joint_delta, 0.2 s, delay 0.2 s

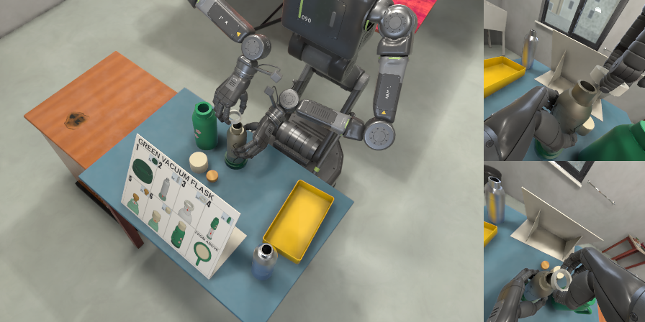R joints 108 22 -109 113 61 -78 109, 464 -32 986, 2 6 -100, 98 -18 0, 40, tips 16 18 124, 21 74 126, 4 74 126, -12 67 122, -28 69 109. L joints 38 25 -77 111 157 71 -32, 470 -19 859, 54 -67 -50, -78 -63 0, 59, tips 15 -10 124, 21 -82 125, 4 -85 125, -13 -84 121, -27 -81 109. Torso joints 305. Base. Camera 1032 419 1926, -42 -30 -86, -62 79 2

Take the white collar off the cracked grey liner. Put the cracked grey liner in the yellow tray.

R521696514616466602497485t501517497i499489498m500492498r500500500l500500500 L509502506520516515486485t502474496i500514499m500507499r500503500l500499500 T501 B500500500
